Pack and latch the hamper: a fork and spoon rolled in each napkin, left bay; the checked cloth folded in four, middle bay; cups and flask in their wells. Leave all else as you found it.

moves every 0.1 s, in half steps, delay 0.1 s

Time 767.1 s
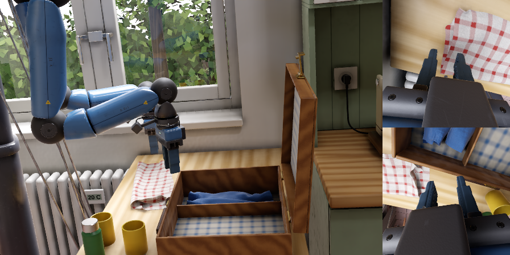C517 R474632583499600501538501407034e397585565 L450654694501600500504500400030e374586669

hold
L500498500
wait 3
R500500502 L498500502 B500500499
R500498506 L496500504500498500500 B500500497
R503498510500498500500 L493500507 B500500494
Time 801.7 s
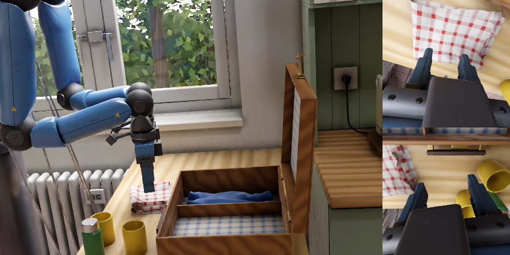C517 R458635565500600499509499400067e380585555 L453639618500600500510500400044e388587663

R495514555 L488484569502504500500
R495516555500498500500 L486488571
R494518551500496500500 L488492571500502500500
R494518547 L488494569500502500500
R495520541 L488496569
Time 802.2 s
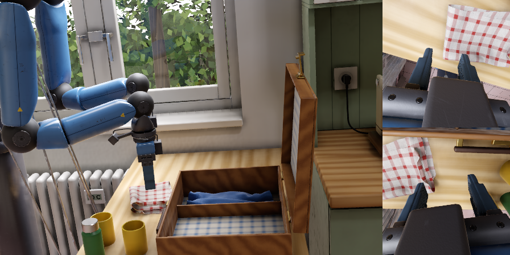C517 R457639579500600499512499401067e382586552 L450636637500600499507499400044e377586668

R495520537502498500500 L490498571
R495522533 L490500571
R494526529 L490500571
R494528527500498500500 L490500571
R496528522 L492500569
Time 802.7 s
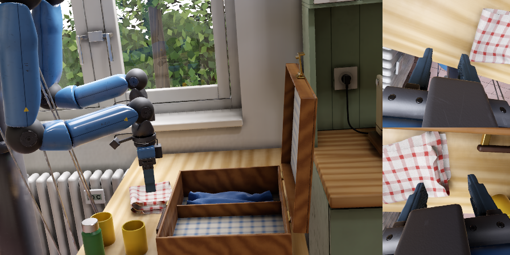C517 R455646588500600500513500401067e385586551 L447635657501600499507499400044e368585667

R497522516 L492500553
R499514510 L495500535
R498506504 L499500516
hold
L500498500
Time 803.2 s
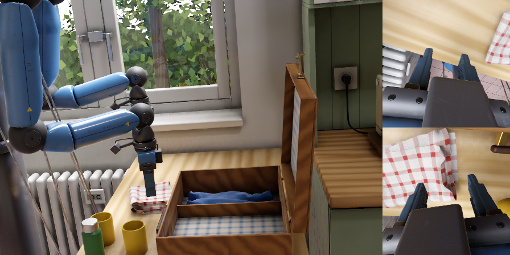C517 R455650592500600499514499401067e387586551 L445635667501600500507500400044e365585663

hold
hold
R500500500
R500502500500500500493
R500508500502500500500
R500514500504500500500 L500500500
